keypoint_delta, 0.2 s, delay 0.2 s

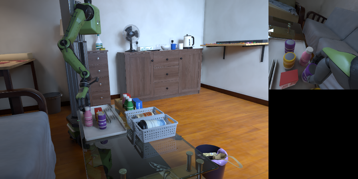R -328 385 1112, 15 99 0, -32 5 -95, 41, tips 15 18 125, 24 73 125, 6 74 126, -10 40 62. Base. Camera 903, -1 24 97, 100 4 0

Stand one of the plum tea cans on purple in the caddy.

R507427522500500480518495505t500512498i500494499m500492498r500500496 B500500500
